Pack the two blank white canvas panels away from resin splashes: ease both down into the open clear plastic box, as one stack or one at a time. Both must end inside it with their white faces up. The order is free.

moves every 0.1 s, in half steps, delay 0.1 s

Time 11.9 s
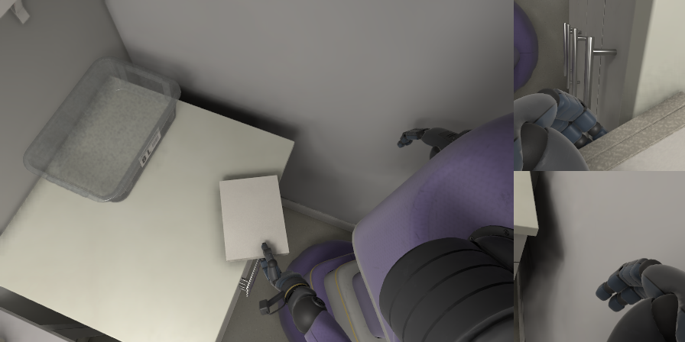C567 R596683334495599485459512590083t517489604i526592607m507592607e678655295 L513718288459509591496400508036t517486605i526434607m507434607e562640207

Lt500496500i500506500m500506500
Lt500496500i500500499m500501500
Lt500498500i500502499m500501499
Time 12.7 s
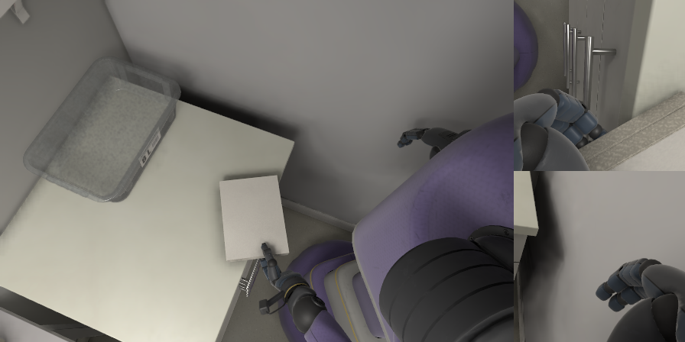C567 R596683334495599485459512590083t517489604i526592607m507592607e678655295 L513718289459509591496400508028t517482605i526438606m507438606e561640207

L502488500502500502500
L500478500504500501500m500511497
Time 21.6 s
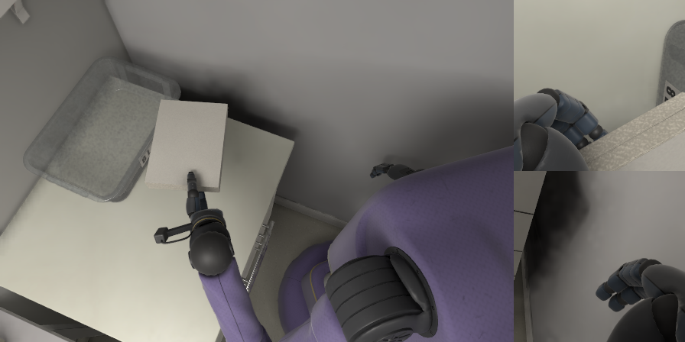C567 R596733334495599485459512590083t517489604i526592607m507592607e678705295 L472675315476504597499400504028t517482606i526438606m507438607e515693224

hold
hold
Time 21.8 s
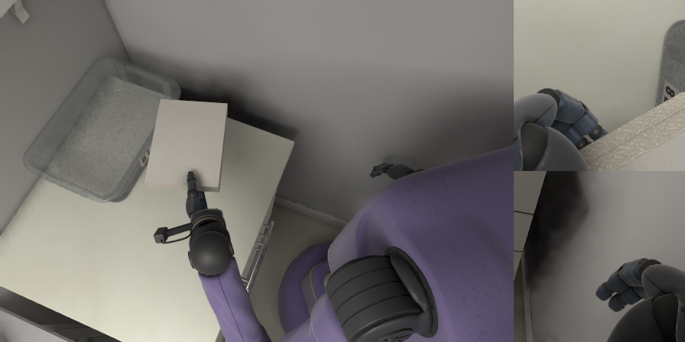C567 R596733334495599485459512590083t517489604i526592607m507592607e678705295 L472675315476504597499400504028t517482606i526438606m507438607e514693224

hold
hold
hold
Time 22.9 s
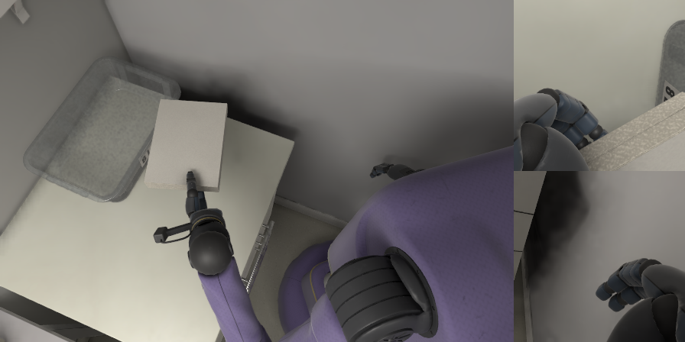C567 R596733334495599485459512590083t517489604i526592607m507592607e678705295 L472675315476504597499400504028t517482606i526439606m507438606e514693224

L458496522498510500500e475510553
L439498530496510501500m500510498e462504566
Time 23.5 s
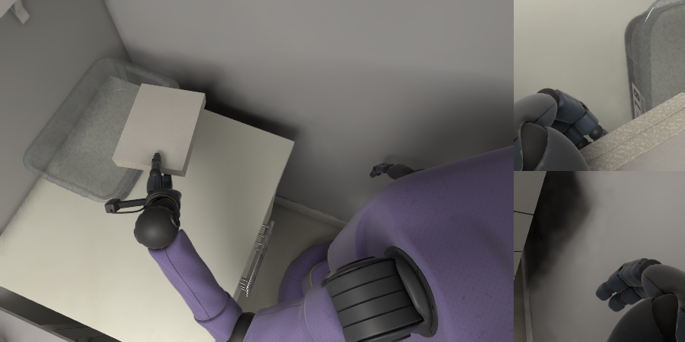C567 R596733334495599485459512590083t517489604i526592607m507592607e678705295 L451676326488510599500400510028t517482606i526438607m507438607e501691240

L408496547492510502500
L409498549492510502500
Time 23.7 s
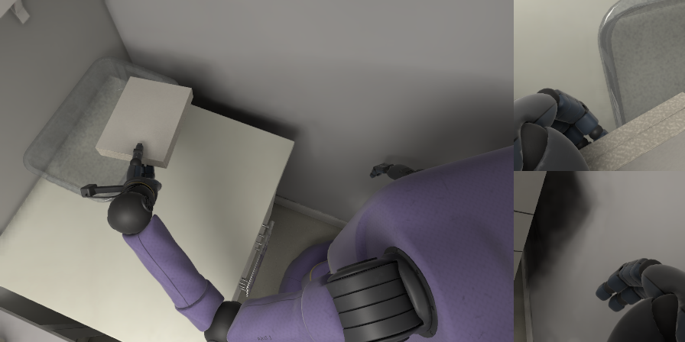C567 R596733334495599485459512590083t517489604i526592607m507592607e678705295 L441676332492513599501401513028t517482606i526438607m507438607e493686245

L408498547494508501500
L414498544494508501500
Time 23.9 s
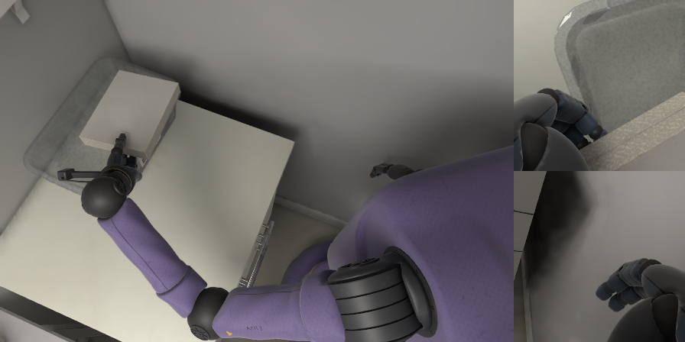C567 R596733334495599485459512590083t517489604i526592607m507592607e678705295 L431676337495516599502401516028t517482606i526438607m507438607e485679251

L425496539495508503500
L440496532497506503500
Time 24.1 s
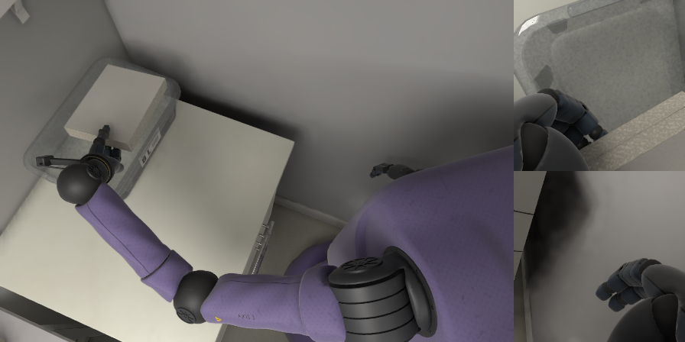C567 R596733334495599485459512590083t517489604i526592607m507592607e678705295 L421677342499519598503402519028t517482606i526438607m507438607e480672257

L460496521498504502500
L480496511498502500500
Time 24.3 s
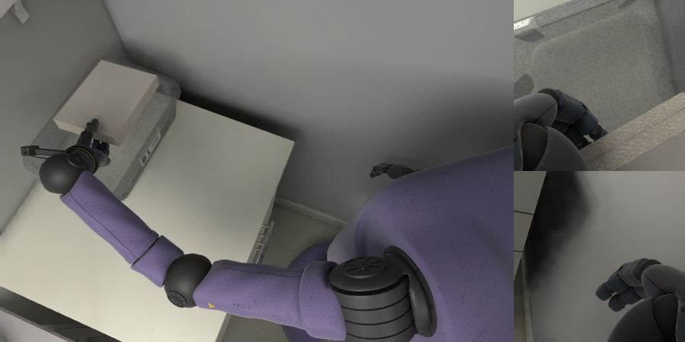C567 R596733334495599485459512590083t517489604i526592607m507592607e678705295 L415677345501520598504402520028t517482606i526438607m507438607e476665264

L493496504
hold
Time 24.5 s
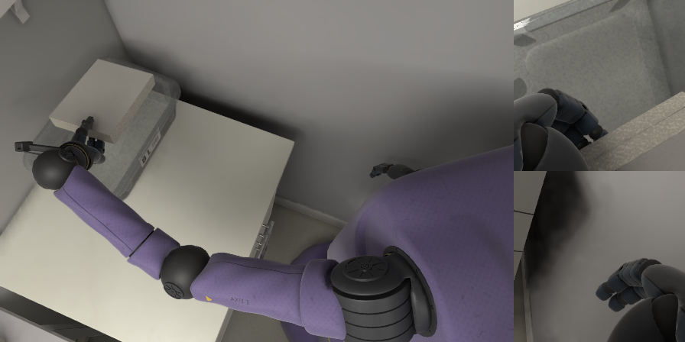C567 R596733334495599485459512590083t517489604i526592607m507592607e679705295 L413677346501521598504402521028t517482606i526438607m507438607e475662267

L504496499
hold
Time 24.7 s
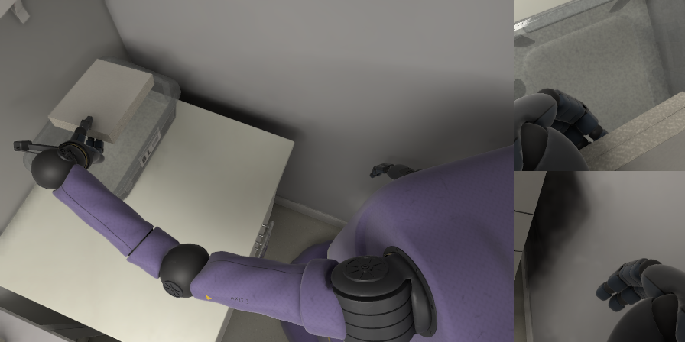C567 R596733334495599485459512590083t517489604i526592607m507592607e679705295 L412677346501521598504402521028t517482606i526438607m507438607e475662268

hold
hold
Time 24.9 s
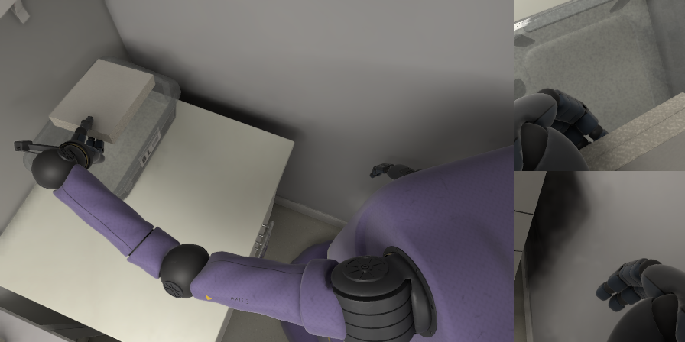C567 R596733334495599485459512590083t517489604i526592607m507592607e679705295 L413677346501522598504402521028t517482606i526438607m507438607e475662268

hold
hold
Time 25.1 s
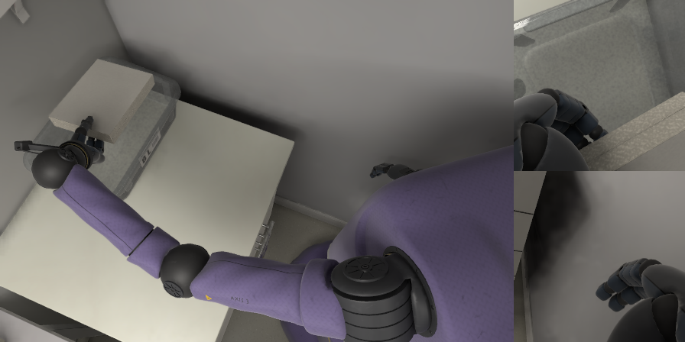C567 R596733334495599485459512590083t517489604i526592607m507592607e679705295 L413677346501521598504402521028t517482606i526438607m507438607e475662268

hold
hold
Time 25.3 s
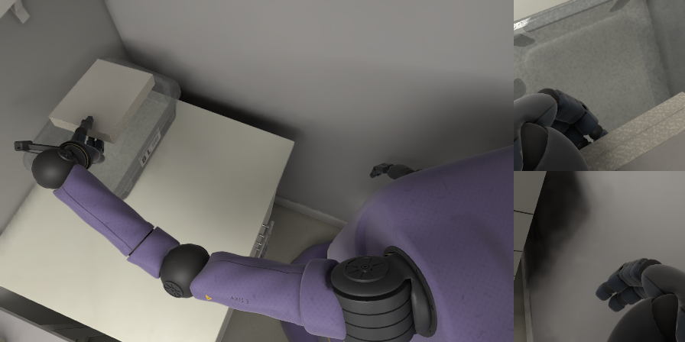C567 R596733334495599485459512590083t517489604i526592607m507592607e679705295 L413677347501521598504402521028t517482606i526438607m507438607e475662268

hold
hold
hold
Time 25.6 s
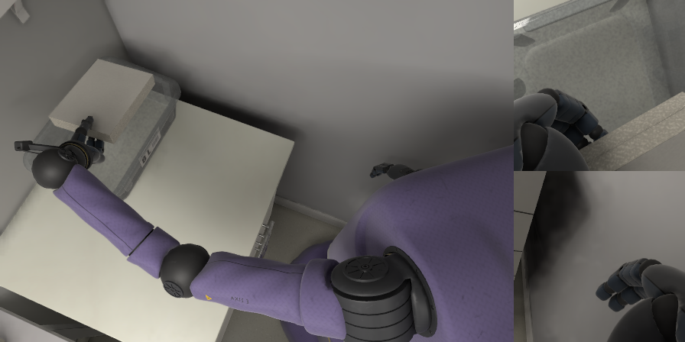C567 R596733334495599485459512590083t517489604i526592607m507592607e679705295 L413677347501521598504402521028t517482606i526438607m507438607e475662268

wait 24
L504504501498500502500
L505516505495502503500i500518494
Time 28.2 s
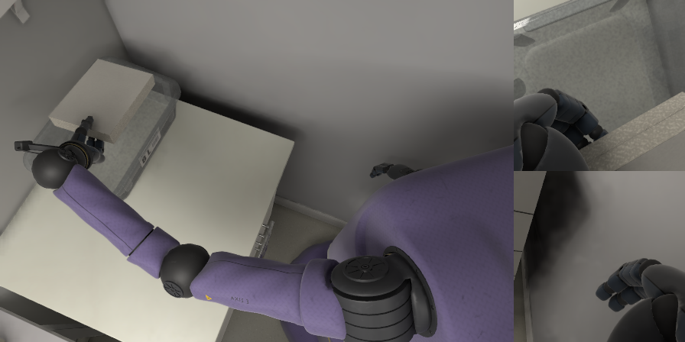C567 R596733334495599485459512590083t517489604i526592607m507592607e679705295 L413677347501521598504402521028t517482606i526438607m507438607e475662268

L508532508487502507500
L509544512481502508500
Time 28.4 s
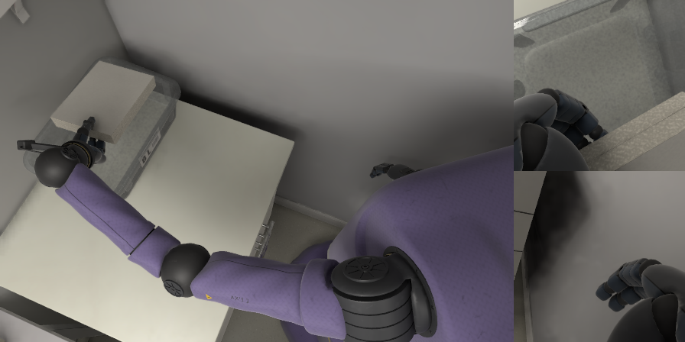C567 R596733334495599485459512590083t517489604i526592607m507592607e679705295 L413679347501524597505403524028t517482606i526438607m507438607e475662268

L509550514479502509500
L510550516481504508500
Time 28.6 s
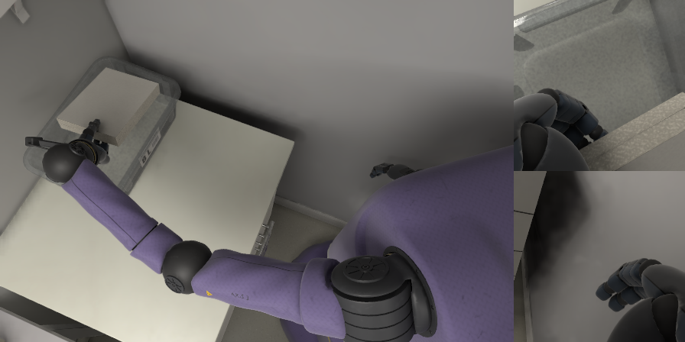C567 R596733334495599485459512590083t517489604i526592607m507592607e679705295 L413684349501531595509405531028t517482606i526438607m507438607e476662270

L508546510485504507500
L505538505491502504500
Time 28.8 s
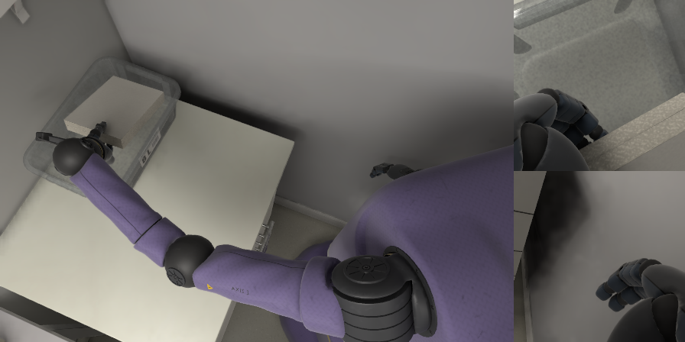C567 R596733334495599485459512590083t517489604i526592607m507592607e678705295 L414691350501538592512408538028t517482606i526438607m507438607e477662273

L504528501
L504522499
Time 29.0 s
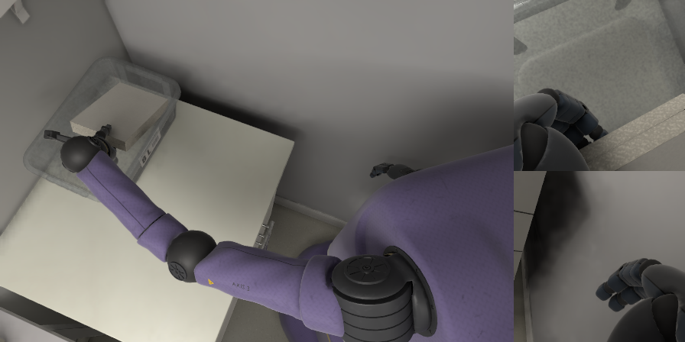C567 R596733334495599485459512590083t517489604i526592607m507592607e678705295 L414695351502542591514410542028t517482606i526438607m507438607e477663274

L503522493
L502524489
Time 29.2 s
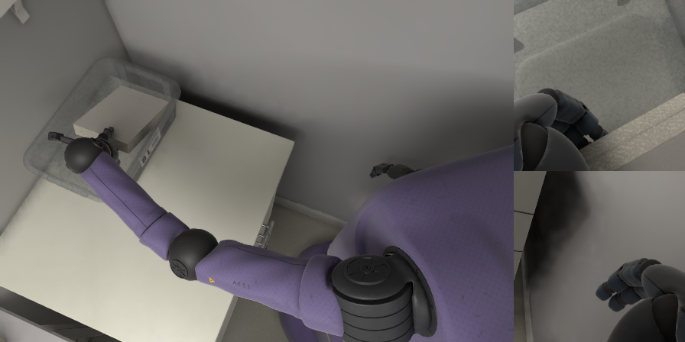C567 R596733334495599485459512590083t517489604i526592607m507592607e678705295 L414698351502543590514410542028t517482606i526438607m507438607e478663275

L498524484
L498526482t502473491i500519493
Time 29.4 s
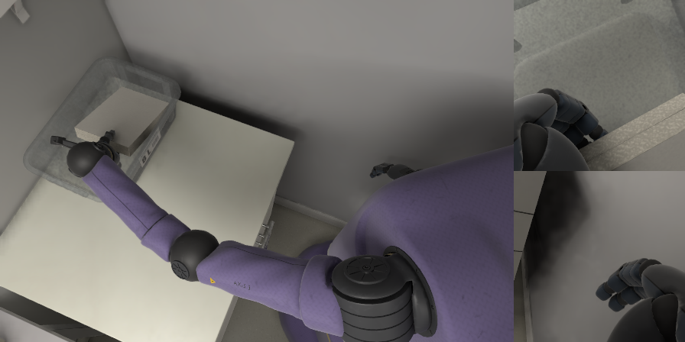C567 R596733334495599485459512590083t517489604i526592607m507592607e678705295 L414701350502542591514410542028t517482605i526438607m507438607e478664274

L498528484t502474491m500511497
L499528488
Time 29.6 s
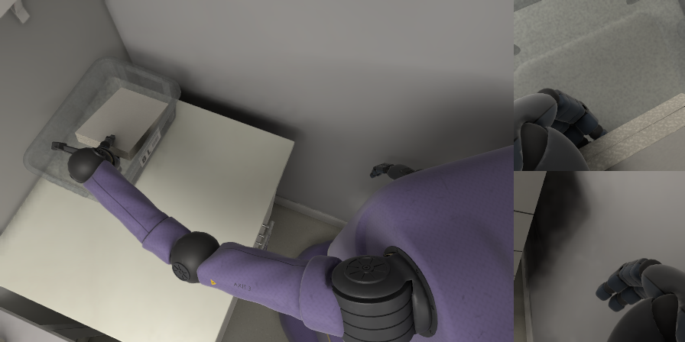C567 R596733334495599485459512590083t517489604i526592607m507592607e678705295 L414704349502542591514410541028t518481605i526437608m507437608e478665274

L500522490i500521492m500512496
L500518492m500513496
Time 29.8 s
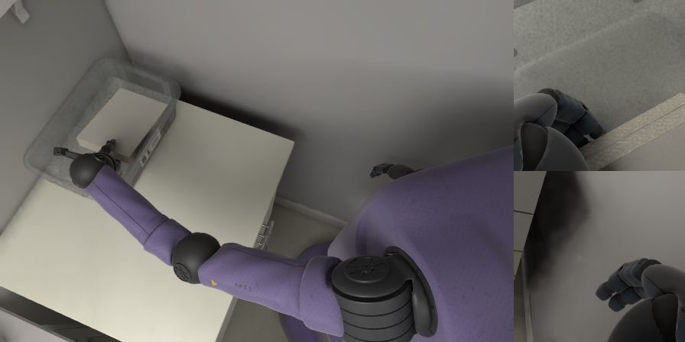C567 R596733334495599485459512590083t517489604i526592607m507592607e678705295 L413708348502541591514409540028t518480605i526437608m507437608e479666274

L503510493
Li500521492
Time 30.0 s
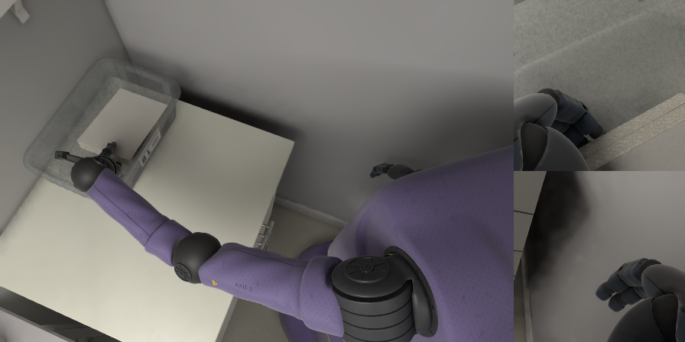C567 R596733334495599485459512590083t517489604i526592607m507592607e678705295 L413710347502540592513409540028t518480605i526436608m507436608e479666274

Lt500476492
hold
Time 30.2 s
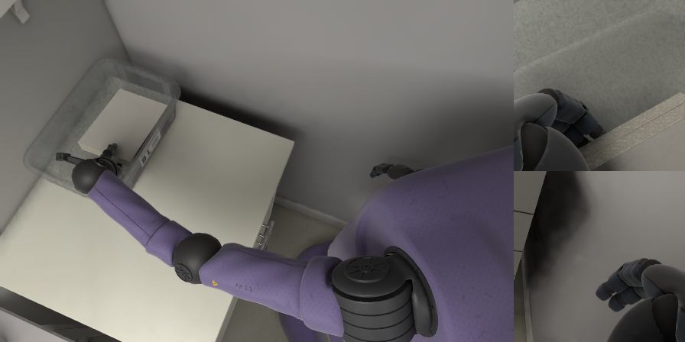C567 R596733334495599485459512590083t517489604i526592607m507592607e678705295 L413711347502540592513409540029t518480604i526436608m507436608e479667274

hold
Li500522491
L502496498495498503500t500482495i500517494m500510497
L502494500491500506500t500494499i500506499m500504499
L505494503487502507500t500501500i500499500m500499500
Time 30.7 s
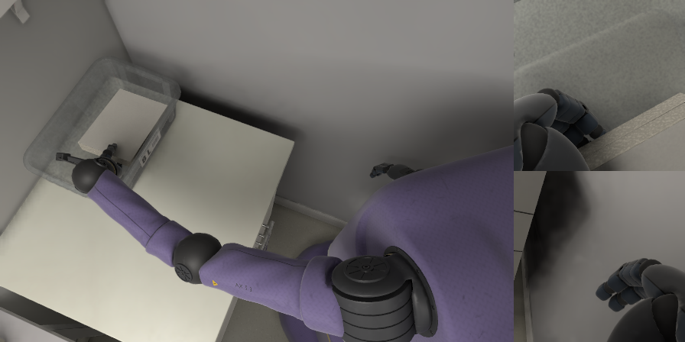C567 R596733334495599485459512590083t517489604i526592607m507592607e678705295 L413710347502540591513409540029t518480604i526436608m507436608e479667274

L505492505485502507500t500503500i500497500m500497500
L508490506486502509500t500504500i500495499m500495499
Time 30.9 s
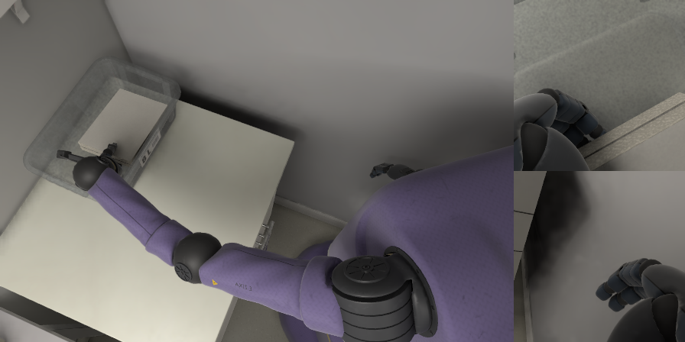C567 R596733334495599485459512590083t517489604i526592607m507592607e678705295 L413711347502544590515411543031t519482604i526435608m507435608e479666274

L508490506484504510500t499517501i500484498m500486499
L507492505479506509500t499528500i500471496m500479499
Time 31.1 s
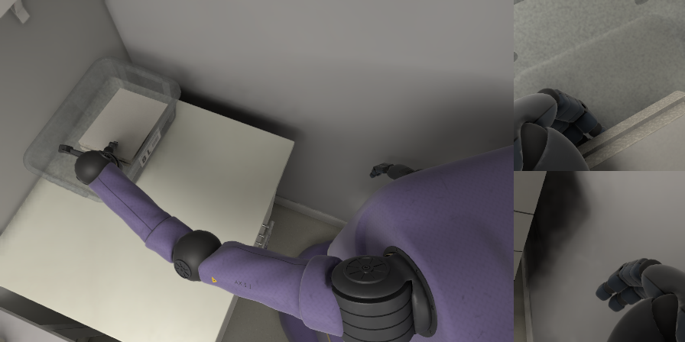C567 R596733334495599485459512590083t517489604i526592607m507592607e678705295 L414710348501549587518414548036t519484604i526432608m507432608e479666275

L507492503479506509500t499523500i500469495m500479499
L509494502480506511500t499514499i500474494
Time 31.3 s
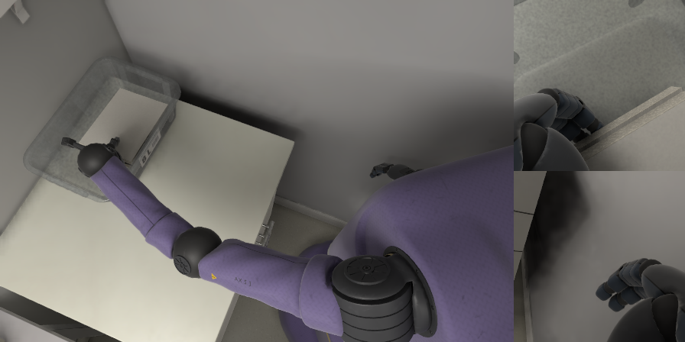C567 R596733334495599485459512590083t517489604i526592607m507592607e678705295 L414710349501555583522419554061t518497606i526420608m507420608e479665277

L507498494479506509500t499505499i500479494m500492499
L506502488483506506500i500482493
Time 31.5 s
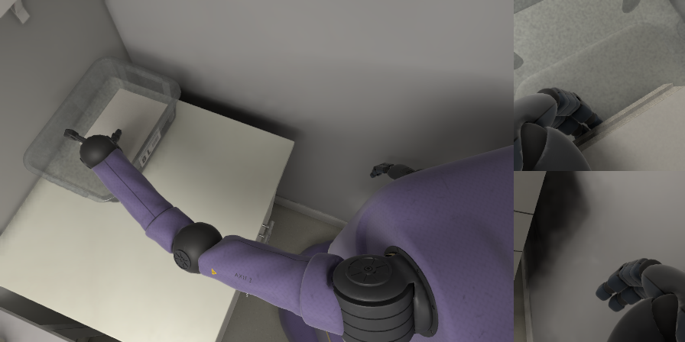C567 R596733334495599485459512590083t517489604i526592607m507592607e678705295 L415709349500561579527423558083t517509605i526410607m507411607e479663278

L503504487485506505500
L503504487485506507500i500497499
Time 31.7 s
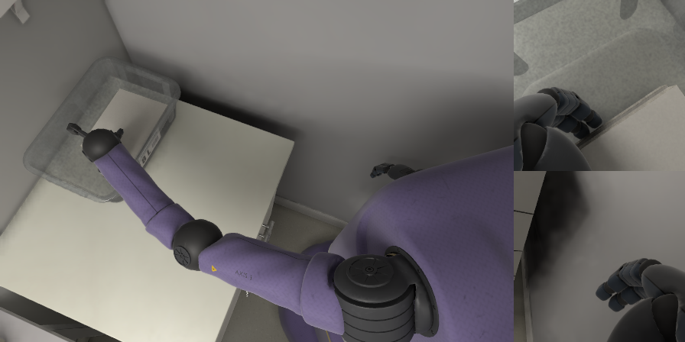C567 R596733334495599485459512590083t517489604i526592607m507592607e678705295 L415708348500566575530428563083t517511604i526406606m507406606e479663279

L503502485485504505500i500502501m500502501
L502498483489504505500i500503501
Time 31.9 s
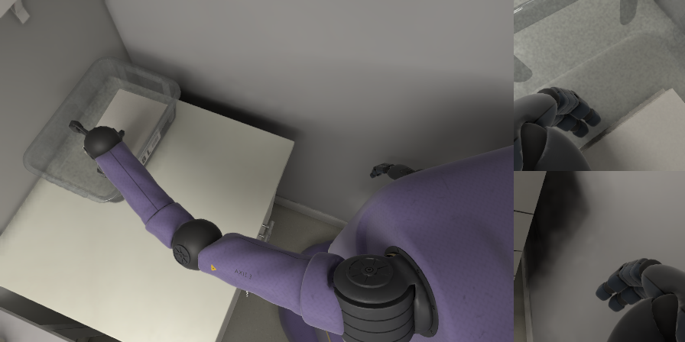C567 R596733334495599485459512590083t517489604i526592607m507592607e678705295 L415709347500570571534433566083t517511604i526404605m507404605e479662279

L502488483495504503500i500503501m500503501
L501476485
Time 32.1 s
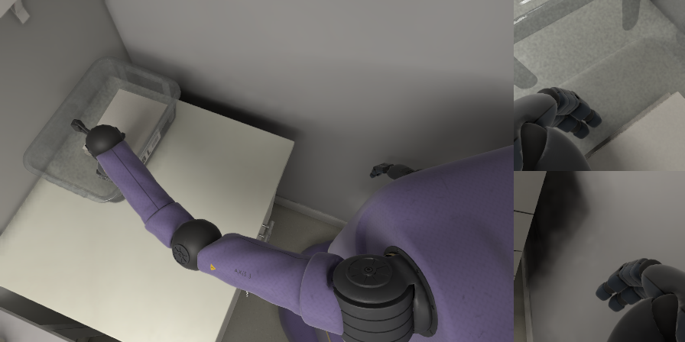C567 R596733334495599485459512590083t517489604i526592607m507592607e678705295 L415709346500573568536437569083t517511604i526406606m507406606e478662279

L501460487502502502500
L500444490504500501500
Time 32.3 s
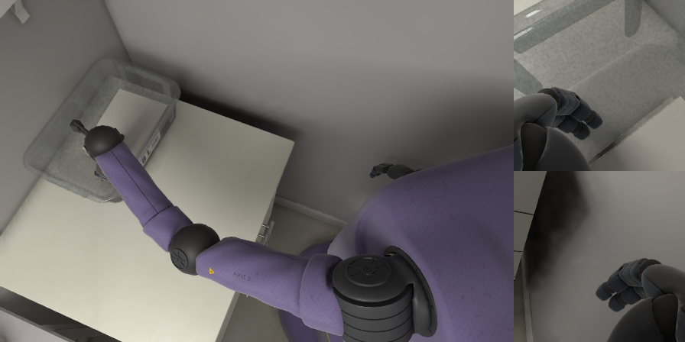C567 R596733334495599485459512590083t517489604i526592607m507592607e678705295 L414707344500574567537438569083t517511604i526407606m507407606e478662277

L501422494506500501500
L503404495508500500500e482474485
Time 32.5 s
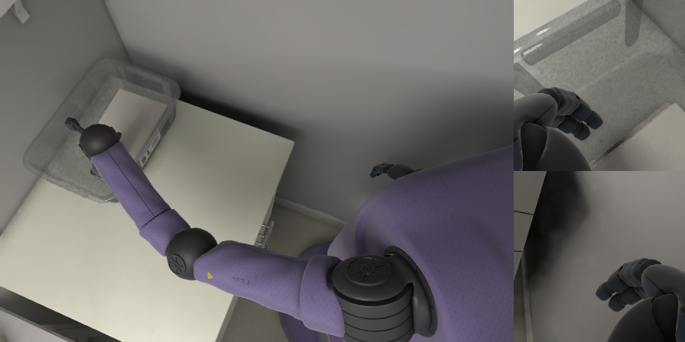C567 R596733334495599485459512590083t517489604i526592607m507592607e678705295 L414702343500573568537437568083t517511604i526408607m507408607e477662275

L503394495508500500500e481466488
L503392495510500500500
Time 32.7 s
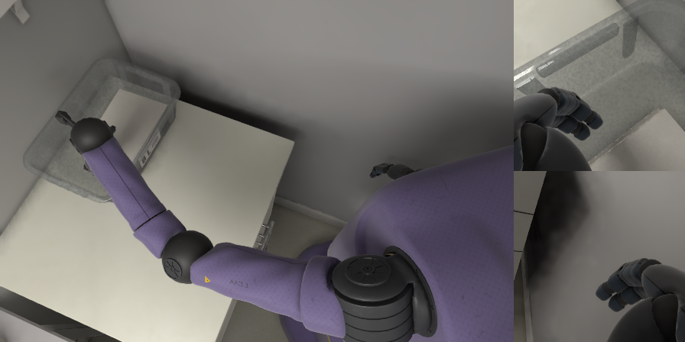C567 R596733334495599485459512590083t517489604i526592607m507592607e678705295 L414692343499571570537435566083t517511604i526408607m507408607e475659273

L503400495510500500500
L503414497508502500500
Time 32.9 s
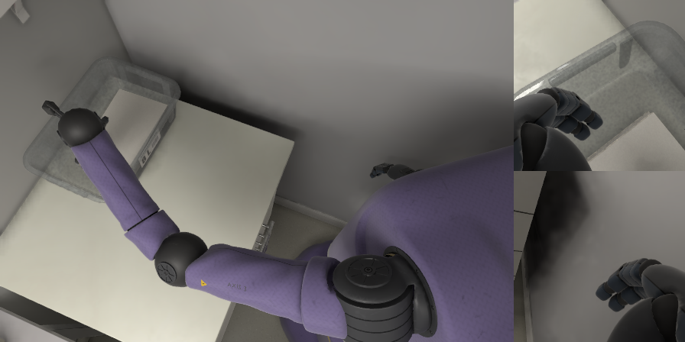C567 R596733334495599485459512590083t517489604i526592607m507592607e678705295 L414681342499569573537433564083t517511604i526408607m507408607e473656272

L503434497506500501500
L503456497504500499500
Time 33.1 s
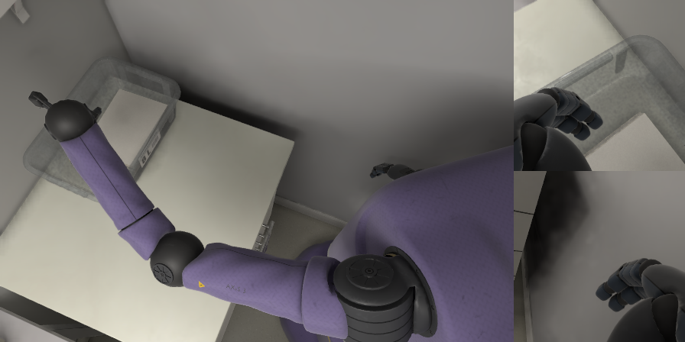C567 R596733334495599485459512590083t517489604i526592607m507592607e678705295 L414671342500566575537431562083t517511604i526408607m507408607e472653272

L503478497
hold
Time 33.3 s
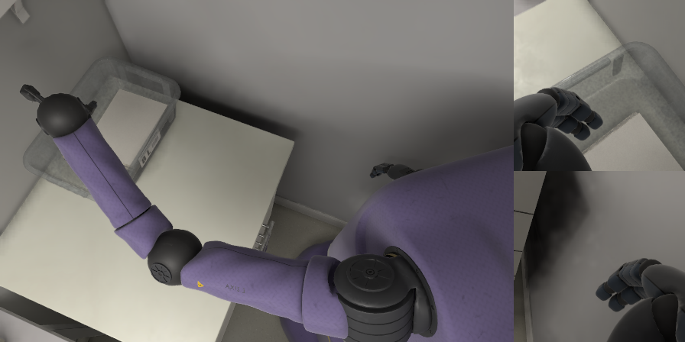C567 R596733334495599485459512590083t517489604i526592607m507592607e678705295 L414667342500565576537430561083t517511604i526408607m507408607e472651272

hold
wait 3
L505496497
